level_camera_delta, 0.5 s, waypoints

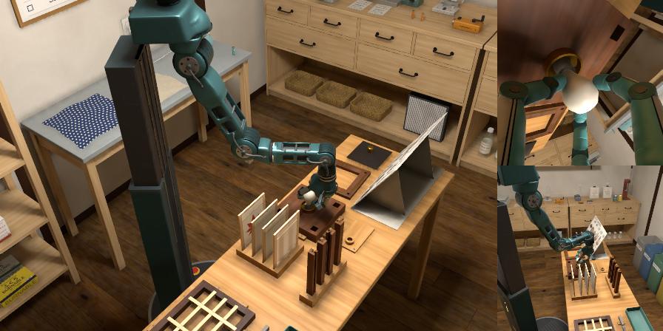R 154 1304 1401, -38 83 40, -61 -55 56, 39, tips 0 -27 152, 23 13 152, -25 14 152. Base. Camera 1407, -3 63 77, 100 5 0

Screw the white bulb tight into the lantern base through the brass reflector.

R498500502500625501486t500513495i484491493m516491493 B500500501
